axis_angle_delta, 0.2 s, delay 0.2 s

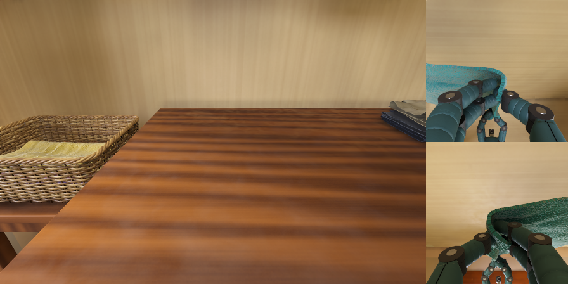R 658 -184 1477, 77 63 1, 3 -2 -100, 0, tips 0 -6 146, 12 4 147, -12 7 149. L 650 15 1483, 76 -64 5, -7 0 100, 0, tips 0 4 146, 12 -8 147, -12 -5 146. Base. Head 0 24. Camera 190 0 958, 91 0 -41, 0 -100 0

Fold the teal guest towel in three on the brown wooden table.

right position: -1.0 0.3 2.2; rotation: -0.04 -1.00 0.01 2.0; thumb: 0.0 2.7 -1.7; index: 0.0 -2.1 -1.1; middle: 0.0 -2.5 -1.3
left position: -1.1 0.3 2.3; rotation: 0.30 -0.95 0.12 0.4; thumb: 0.0 -2.6 -1.6; index: 0.0 2.3 -1.2; middle: 0.0 2.0 -1.1
